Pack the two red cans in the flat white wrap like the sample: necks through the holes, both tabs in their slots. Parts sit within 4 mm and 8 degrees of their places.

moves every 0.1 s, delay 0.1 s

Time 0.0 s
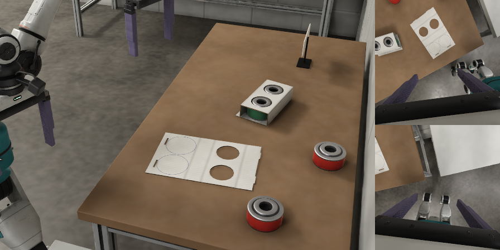C534 R411668470500600500436500423128e352612425 L477643562500600500436500423128e417598603

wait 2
L500501503500499500500
L500503507499498500500
L501506511498497499500
L501508515498496499500
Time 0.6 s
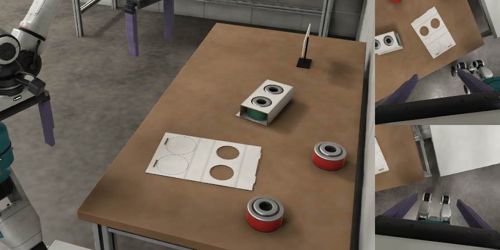C534 R411668470500600500436500423128e352612425 L477644565500600499438499422128e417599604

L500511517498495499500
L500514518497494500500
L500518519496493500500e497520523
L500522518496494499500e498525525
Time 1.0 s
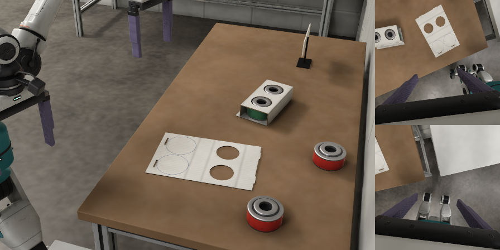C534 R411668470500600500436500423128e352612425 L477650572502600495445496417128e415603612

L500525515496494499500e498527525
L500528510495495500500e500529523
L501530504495496500500e503533521
L501532497495497500500e505535518
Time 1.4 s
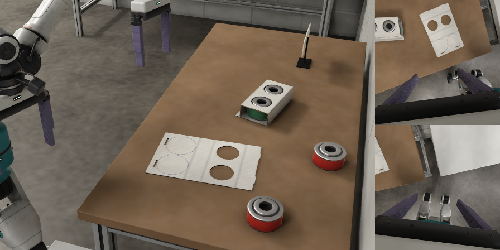C534 R411668470500600500436500423128e352612425 L477662578503599487452490413128e414616623

L501532490494499499500e507536515
L501530482494501498500e510537511
L501527474495502498500e515537506
L501524467495504497500e518535501
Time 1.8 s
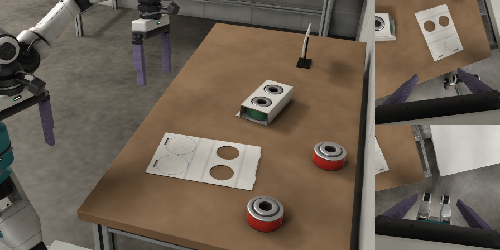C534 R411668470500600500436500423128e352612425 L478675572505597478452483414128e417632630

L500519461495505495500e520534497
L498514456495506494500e521529493
L497508453496508493500e523523489
L496503452496508492500e524520487
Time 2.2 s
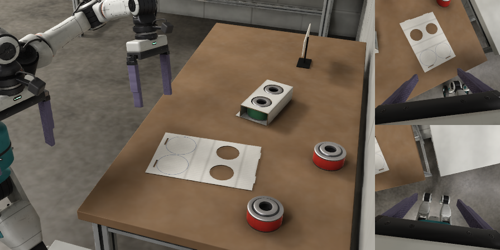C534 R411668470500600500436500423128e352612425 L477683551512595470442482421128e429649627

L495497452495508491500e523515485
L492494453496509490500
L491492456497508490500
Re501500500 L490489460497508490500e518502483
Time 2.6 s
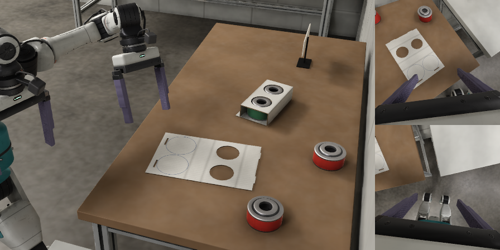C534 R411668470500600500436500423128e352612425 L474681530521590463430487429128e439655619

L489488464496508490500e513497485
L489487467497507490500e512496486
L489489473498506492500e511495486
L490490478498505493500e509495488
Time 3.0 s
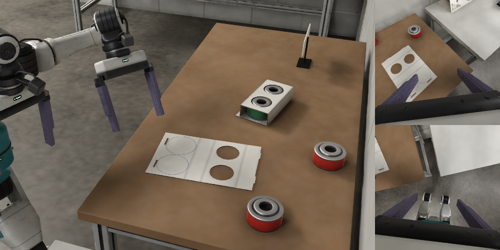C534 R411668470500600500436500423128e352612425 L469676516530585457422496438128e445653612

L492492483498504494500e506496492
L494494488498503496500e504497494
L496496492499502498500e503498496
L498498496e501498499
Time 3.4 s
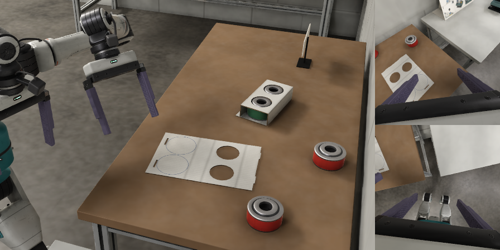C534 R411668470500600500436500423128e352612425 L466673511533582454419500441128e448651609

L499499499500501499500
hold
hold
hold
B500500501
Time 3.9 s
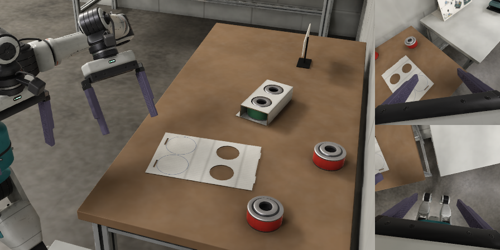C534 R411668470500600500436500423128e352612425 L466673510534582454419501442128e448651609

B500500506
B500500513
B500500521
B500500528
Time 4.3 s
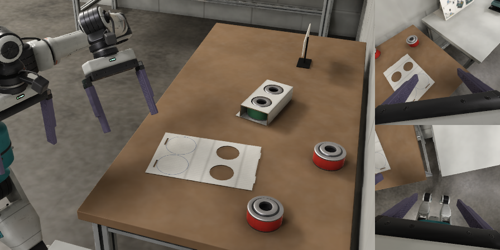C534 R412668472500600500438500421128e354612425 L466673514535582455420500440128e446651611

B500500535
R500500501 L500500501 B500500542
B500500548
B500500554
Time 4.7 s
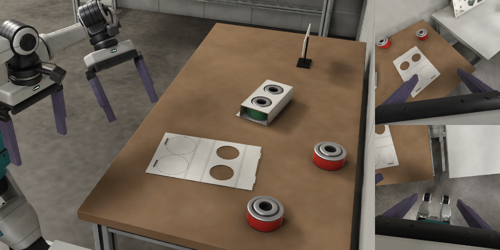C534 R419668483500600500450500414128e368612429 L467673532541582460429500429128e432651626

B500500559
L500500501 B500500564
B500500568
B500500572
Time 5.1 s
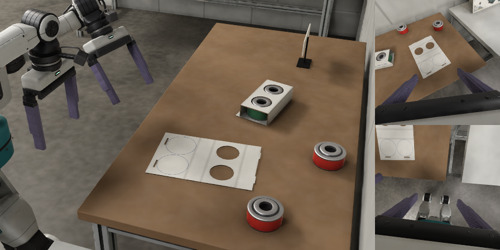C534 R426668500500600500467500405128e386612437 L463673557548582468444500417128e411651643

B500500575
R500500501 B500500578
B500500580
B500500581
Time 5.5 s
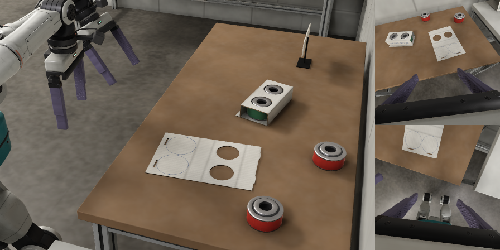C534 R429668519500600500488500401128e401612447 L453673583553582479463500407128e389651654

L500500500500499500500 B500500582
B500500582
B500500581
B500500580
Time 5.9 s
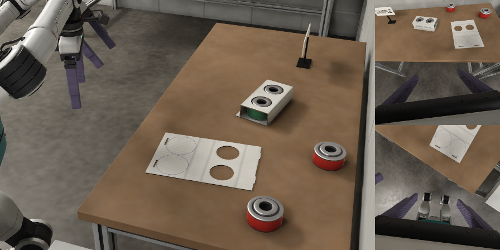C534 R428668543500600500513500401128e419612466 L435673611557582493488500401128e355651663

B500500578
B500500575
B500500572
B500500568
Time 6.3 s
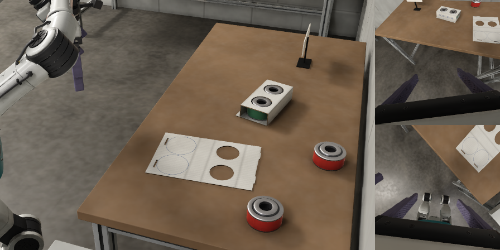C534 R420668566500600500539500408128e432612493 L409673634557582509515500401128e313651663

B500500563
R501500500 B500500558
B500500553
B500500547
